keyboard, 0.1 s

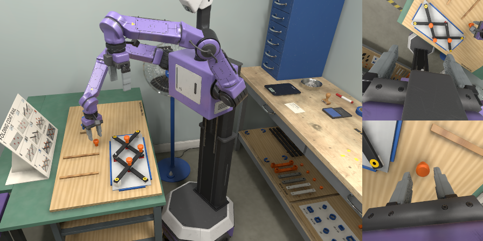R -448 919 1256, 0 100 0, -70 0 -71, 44. L -222 472 988, 0 100 0, -61 0 79, 94. Base. Camera 1001, 1 54 84, 100 -2 0

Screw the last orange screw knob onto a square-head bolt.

-
